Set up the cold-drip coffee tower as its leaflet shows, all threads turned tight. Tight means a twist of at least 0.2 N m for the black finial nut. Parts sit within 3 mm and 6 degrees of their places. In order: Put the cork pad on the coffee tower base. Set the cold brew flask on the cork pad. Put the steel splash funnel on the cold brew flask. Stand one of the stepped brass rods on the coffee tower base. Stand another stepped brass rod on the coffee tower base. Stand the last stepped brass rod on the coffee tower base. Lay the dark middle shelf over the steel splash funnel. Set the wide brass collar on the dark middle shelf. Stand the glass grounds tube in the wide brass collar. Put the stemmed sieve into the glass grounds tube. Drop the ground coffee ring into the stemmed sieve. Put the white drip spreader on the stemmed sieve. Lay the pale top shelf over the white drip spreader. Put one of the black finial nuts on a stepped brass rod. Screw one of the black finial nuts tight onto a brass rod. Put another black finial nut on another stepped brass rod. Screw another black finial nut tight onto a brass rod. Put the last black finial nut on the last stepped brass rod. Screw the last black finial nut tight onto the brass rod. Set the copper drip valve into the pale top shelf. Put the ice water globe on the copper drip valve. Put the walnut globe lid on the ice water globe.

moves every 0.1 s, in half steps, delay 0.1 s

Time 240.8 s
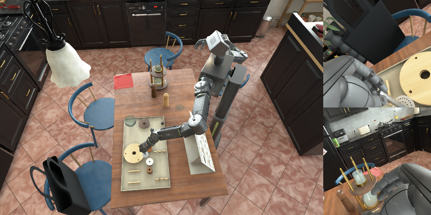C554 R585780619454550427416500554027t513520605i518559606m503559606r489560602l477561592e680787596 L469827395500600500594500535000t512467604i521453606m505458604r492464547l481465543e555743395

L471458634504540500500
L471458634502540500500
L471458634502540500500
L472458632502540500500t503488496i497511496m500501500
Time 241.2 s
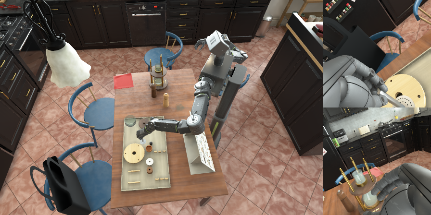C554 R585780619454550427416500554027t513520605i518559606m503559606r489560602l477561592e680787596 L464820418500600501599500512000t512467604i521453606m505457604r492464547l481465543e551744396

L472458632502538500500
L472456632502538500500
L476456632502538500500
L480456633502538500500
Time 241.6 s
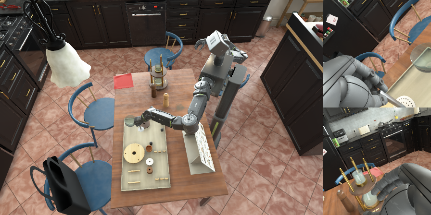C554 R585780619454550427416500554027t513520605i518559606m503559606r489560602l477561592e680787596 L459812441501600501599499489000t512466604i521453606m505457605r492464547l481465543e543747399

L486456631502540500500
L492456632502540500500
L500454633502540500500t504489496
L506454633502538500500
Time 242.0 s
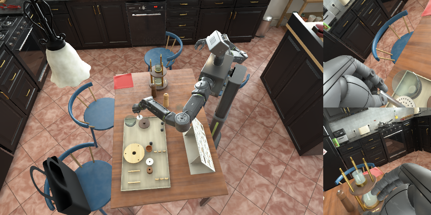C554 R585780619454550427416500554027t513520605i518559606m503559606r489560602l477561592e680787596 L456805465501600502594499465000t512466604i521453606m505457605r492464547l481465543e532751404

L512454632502538500500
L518456632502538500500t504493497i497508496m500499500e435512554
L524456631502540500500e436504558
L528456629502540500500
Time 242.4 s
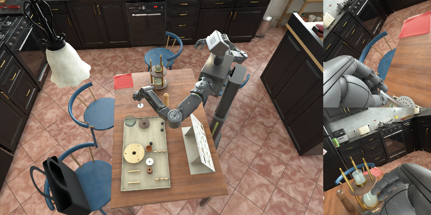C554 R585780619454550427416500554027t513520605i518559606m503559606r489560602l477561592e680787596 L458797488502600502583499445000t513467604i521453606m505457605r492464547l481465543e521755413

L534456628502538500500i498509497
L538456626502538500500
L542454627502538500500
L542456627502538500500e448490582
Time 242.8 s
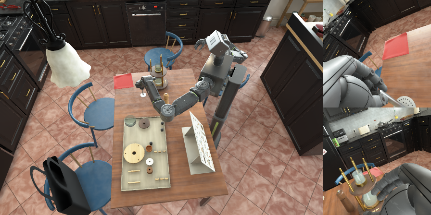C554 R585780619454550427416500554027t513520605i518559606m503559606r489560602l477561592e680787597 L463790511502600502568500427000t514467604i521452606m505457605r492464547l481465543e510755425

L542456627502538500500e449484592
L542456627502538500500e455484594
L543456625502538500500t502491497i497510496m500500501e458486605
L543456625504538500500t502490497i497511496m500501500e464482607
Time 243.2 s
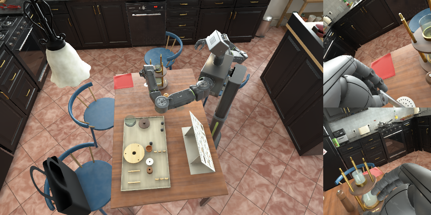C554 R585780619454550427416500554027t513520605i518559606m503559606r489560602l477561592e680787596 L471782533503600502549500413000t514467604i521452606m505457605r492464547l481465543e501753441

L543456625504538500500t502489497e474484610
L543456625504538500500i497511495
L545456625502538500500t503489496
L543456625502536502500i498510496
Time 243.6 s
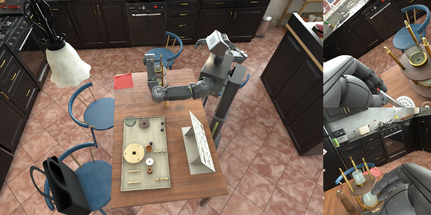C554 R585780619454550427416500554027t513520605i518559606m503559606r489560602l477561592e680787596 L478775555504600502528501404000t513466604i520452606m505457605r492464547l481465543e496750461

L543456625502536502500
L543456625504536502500
L543458625504538500500i497512495e530462635
L541472618502540500500e542456627
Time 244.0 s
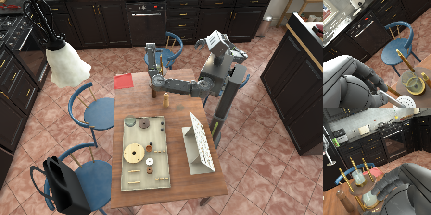C554 R585780619454550427416500554027t513520605i518559606m503559606r489560602l477561592e680787596 L486767577504600501506501400000t513466604i521452606m505457605r492464547l481465543e497747484

L534496606502540500500e549472621
L525530577504536502500t501489496i497507498m500505498e540504592
L514566542504524502500e520534546
L505584513e501546512
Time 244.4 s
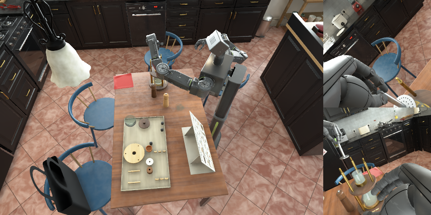C554 R585781619454550427416500554027t513520605i518559606m503559606r489560602l477561592e680787596 L493766597505600501482502402000t513466604i521453605m505457605r492464547l481465543e505742505

L500580498e492540497
Re500496500 L501566494e496536496
L500556496e496530498
L502542498
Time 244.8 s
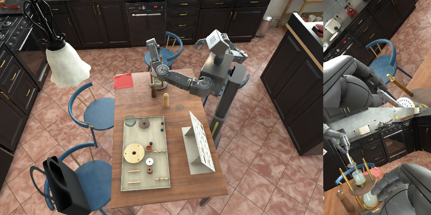C554 R585780619454550427416500554027t513520605i518559606m503559606r489560602l477561592e681786596 L493779599504600502477503403000t513465604i521451606m505459604r492464547l481465543e504748506

L502522498
hold
hold
hold
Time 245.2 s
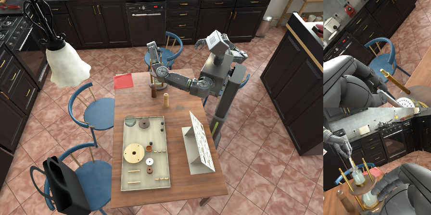C554 R585781619454550427416500554027t513520605i518559606m503559606r489560602l477561592e681787596 L493785599504600502477503403000t513465604i521451606m505459604r492464547l481465543e504752505

hold
L502506496506500499500
L503512494512500497500
L503518492
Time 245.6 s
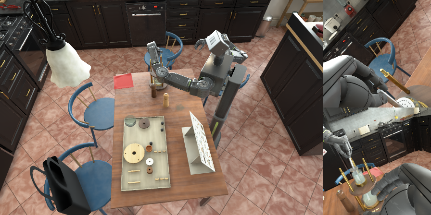C554 R585780619454550427416500554027t513520605i518559606m503559606r489560602l477561592e681787596 L493785599504600503477504403000t513465604i521451606m505459604r492464547l481465543e504752505

L501518492508500499500
L502514496
hold
hold
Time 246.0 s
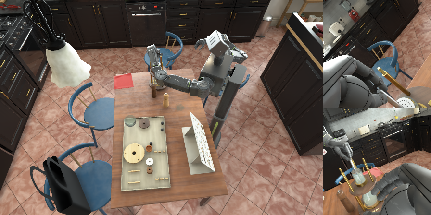C554 R585780619454550427416500554027t513520605i518559606m503559606r489560602l477561592e681787596 L493789598506600508477509403000t513465604i521451606m505460604r492464547l481465543e503756502

hold
hold
L499500494502500496500
L497500494503500494500
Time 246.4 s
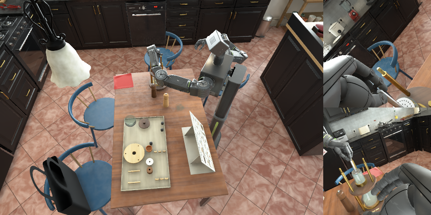C554 R585780619454550427416500554027t513520605i518559606m503559606r489560602l477561592e681787596 L494789599506600508477509403000t513465604i521451606m505460604r492464547l481465543e503756502

L497502494503500494500
L496504496503500494500
L498506496
L500512496
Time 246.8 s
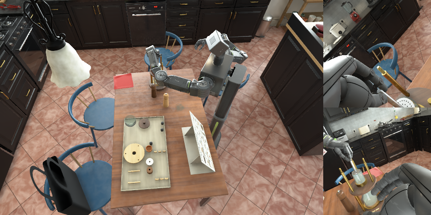C554 R585780619454550427416500554027t513520605i518559606m503559606r489560602l477561592e681787596 L493790598509599510477511403000t513465604i521451606m505460604r492464547l481465543e503757502

L502522496
L502536496
L500548498
L500558498
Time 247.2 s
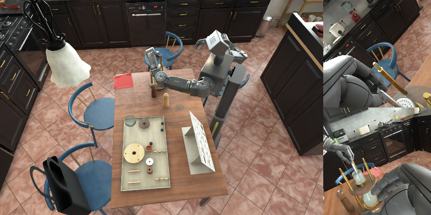C554 R585780619454550427416500554027t513520605i518559606m503559606r489560602l477561592e681787596 L493794598510599510477512403000t513465604i521451606m505460604r492464547l481465543e503760501

L502560498
L502556498
L502544496
L500532496
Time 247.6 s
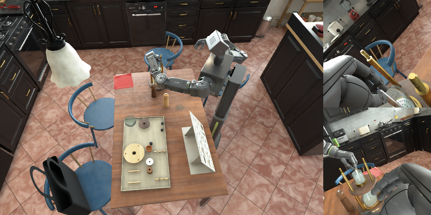C554 R585780619454550427416500554027t513520605i518559606m503559606r489560602l477561592e681787596 L493805599510599510477512403000t513465604i521451606m505460604r492464547l481465543e504765502

L500518496
hold
hold
hold
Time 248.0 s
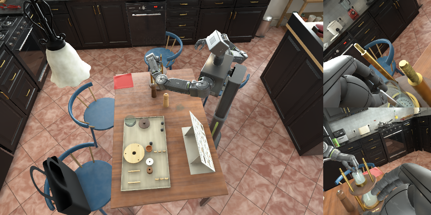C554 R585780619454550427416500554027t513520605i518559606m503559606r489560602l477561592e681787596 L493808598510599510477512403000t513465604i521451606m505460604r492464547l481465543e505768502

hold
Lm500501498
Lt500495498i498505498m500498500r500501501l500500501
Lt499504500i499499499m500491501r500501503l500501503
Lt499510501i500494499m501487502r500503506l500501504
Lt499511501i500495499m501486502r500502507l501502505
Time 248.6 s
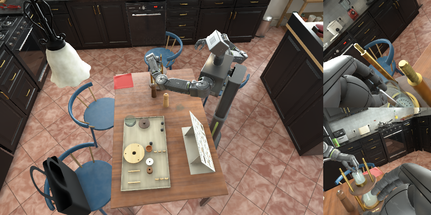C554 R585780619454550427416500554027t513520605i518559606m503559606r489560602l477561592e681787596 L493808598510599510477512403001t513466604i521449606m505457603r492465549l481465545e505768502

Li499496499m501487502r500501505l501501504
Lt500504500i499498500m500495501r500500502l500500501
Li499500500m499500500r500500501l500500501
Lm500502500r500500501
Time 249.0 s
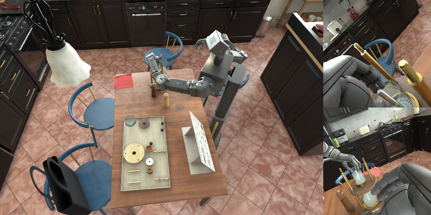C554 R585780619454550427416500554027t513520605i518559606m503559606r489560602l477561592e681787596 L493808598510599510477512403019t512476605i520445605m505444606r492467555l482467549e505768502

Li500501500l501501502
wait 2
L502470498t500505500i500494500m500495500e496478502
L502438498t500511500i500489500m500489500
L500406496t500516500i500484500m500484500
L501392494500498500500t500517500i500484500m500484500
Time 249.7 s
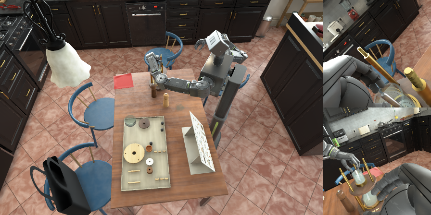C554 R585780619454550427416500554027t513520605i518559606m503559606r489560602l477561592e681787596 L493804599510599510477512403027t512480605i520441605m506441606r492467556l482467550e504765502

L499394486500488500500
L496408474500476498500
L491448445500464498500e473466425
L486486416498458498500e469476401
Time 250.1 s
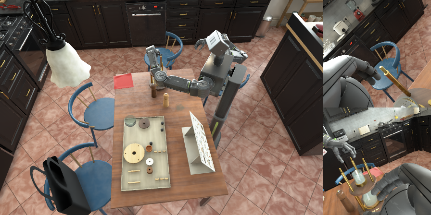C554 R585781619454550427416500554027t513520605i518559606m503559606r489560602l477561592e681787596 L492786597509599510483512402058t512496605i520425605m506425606r492467556l482467550e501756499

L482518394498454498500
L479532384498454496500
L479538380498454496500
L479540380496454496500
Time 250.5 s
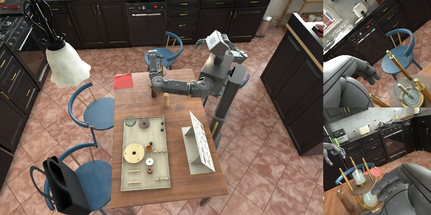C554 R585780619454550427416500554027t513520605i518559606m503559606r489560602l477561592e681788596 L489787581507599512510511401060t512497605i520425605m506425606r492467556l482467550e496753479

L479542380496454496500
L477542379496454496500
L477542377496454496500
L477542377496454498500e525506400
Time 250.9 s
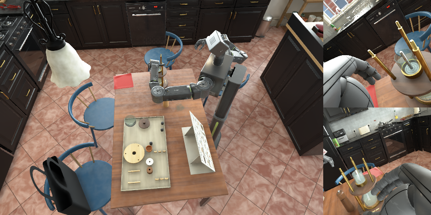C554 R585780619454550427416500554027t513520605i518559606m503559606r489560602l477561592e680788597 L485794561505599513538510408060t512497605i520425605m506425606r492467556l482467550e497755459

L477542379496454498500
L477542379496454498500
L479542380496454498500
L477542379496454498500
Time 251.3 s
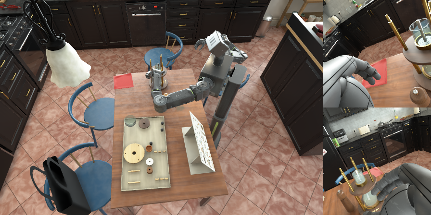C554 R585780619454550427416500554027t513520605i518559606m503559606r489560602l477561592e680788597 L480801540503599513562508422060t512497605i520425605m506425606r492467556l482467550e501757441

L477542379496454498500
L477542381496454496500
L479542382496454498500e548496436
L481542382496452498500
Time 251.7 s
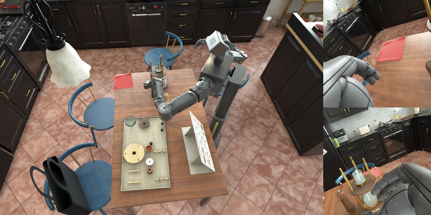C554 R585780619454550427416500554027t513520605i518559606m503559606r489560602l477561592e680788597 L476808520502599512581506442060t512497605i520425605m506425606r492467556l482467550e509759427

L485540382496454498500
L487540380496454498500
L491538381496454498500
L493540381498452498500
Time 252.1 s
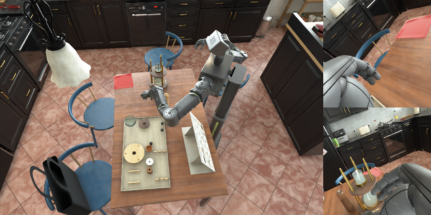C554 R585780619454550427416500554027t513520605i518559606m503559606r489560602l477561592e680787596 L472815499500599511594504466060t512497605i520425605m506425606r492467556l482467550e518758416

L495540381498452498500
L497540381496454498500
L501540382496454498500
L503540382496454498500
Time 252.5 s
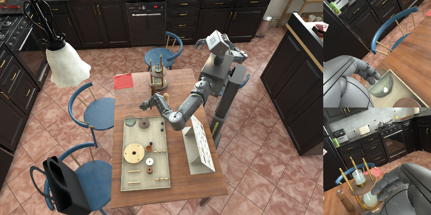C554 R585780619454550427416500554027t513520605i518559606m503559606r489560602l477561592e680787596 L470822478499600510600502494060t512497605i520425605m506425606r492467556l482467550e527756408

L505540382496454498500
L507540382496454498500
L511540383496454498500
L513540381496454498500
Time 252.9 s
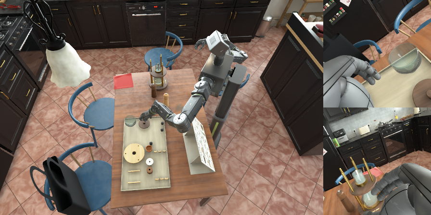C554 R585780619454550427416500554027t513520605i518559606m503559606r489560602l477561592e680787596 L471830458498600507598500522060t512497605i520425605m506425606r492467556l482467550e534753403

L513540381498452498500
L513540381498452498500
L513540381496454498500
L513538381496454498500
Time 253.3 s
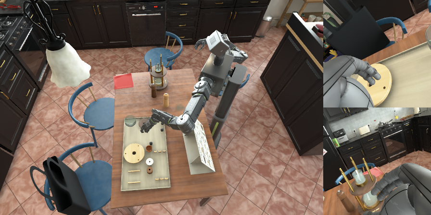C554 R585780619454550427416500554027t513520605i518559606m503559606r489560602l477561592e680787596 L472837437497600506587499549060t512497605i520425605m506425606r492467556l482467550e538751401

L513538381496454498500
Re500500500 L513538383496454498500e504508498
L513540383496454498500
L513540383496452498500
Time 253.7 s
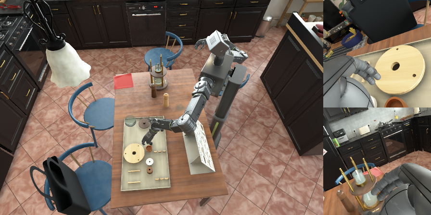C554 R585780619454550427416500554027t513520605i518559606m503559606r489560602l477561592e680787596 L474844416498600504571499571060t512497605i520425605m506425606r492467556l482467550e540750400

L513540383496452498500
L513540383496454498500
L513538383496454498500
L513538385496454498500
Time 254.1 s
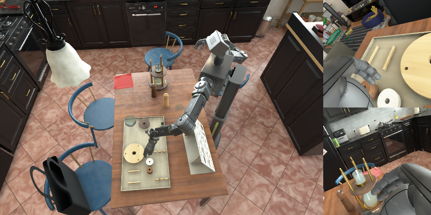C554 R585780619454550427416500554027t513520605i518559606m503559606r489560602l477561592e680787596 L476851395499600502548499588060t512497605i520425605m506425606r492467556l482467550e538753401

L510534394498458498500
L509530408498464498500
L507522428498472500500
L505516450496480500500
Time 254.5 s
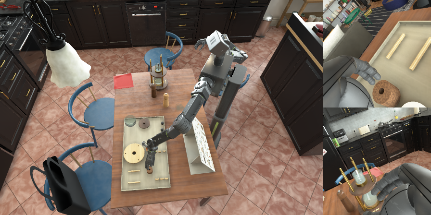C554 R585780619454550427416500554027t513520605i518559606m503559606r489560602l477561592e680787596 L478858376500600501524499597060t512497605i520425605m506425606r492467556l482467550e533757404

L505508472
L503504488498494500500
hold
hold
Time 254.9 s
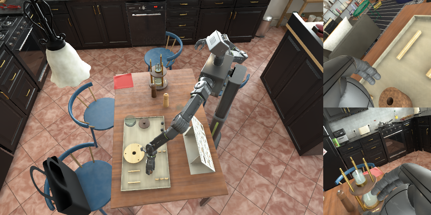C554 R585780619454550427416500554027t513520605i518559606m503559606r489560602l477561592e680787596 L478860369500600500515500599060t512497605i520425605m506425606r492467556l482467550e531760406

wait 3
L502498502
L502498504
hold
hold
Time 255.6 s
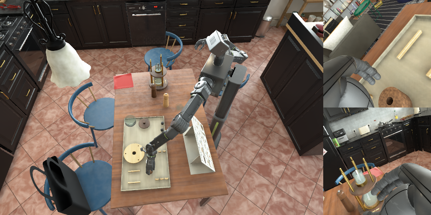C554 R585780619454550427416500554027t513520605i518559606m503559606r489560602l477561592e680787596 L478860369500600499514501599060t512497605i520425605m506425606r492467556l482467550e531760406

hold
L504516498
L506532497
L504540498
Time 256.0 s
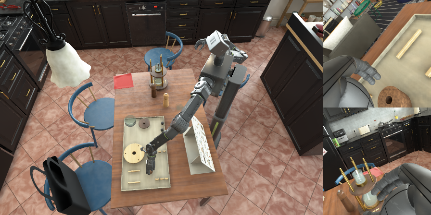C554 R585780619454550427416500554027t513520605i518559606m503559606r489560602l477561592e680787596 L478861369500600500514500599060t512497605i520425605m506425606r492467556l482467550e530761406

L502534500
L502522500500500500500
hold
hold
